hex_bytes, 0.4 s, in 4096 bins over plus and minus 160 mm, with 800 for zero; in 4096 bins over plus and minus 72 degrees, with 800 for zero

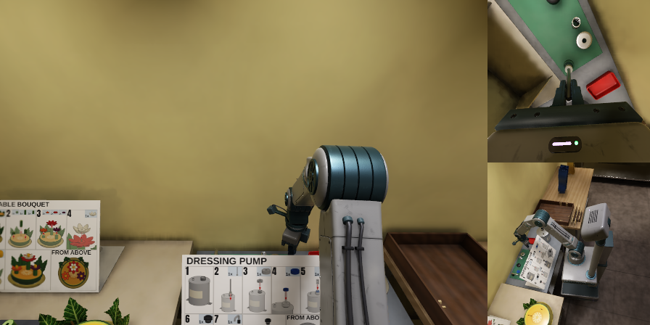R 165 658 562, 1 100 -1, 49 0 87, 9. Base. Camera 813, 0 48 88, 100 0 0

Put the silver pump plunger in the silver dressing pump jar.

5978794CE7FD801858FFF800800800
